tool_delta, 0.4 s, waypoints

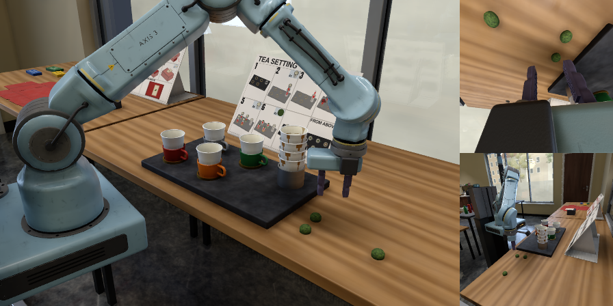R 232 414 725, 0 100 2, -99 0 16, 39. Base. Camera 505, 0 41 91, 100 1 0

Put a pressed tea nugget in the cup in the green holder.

R561405561500502500500 B500500500
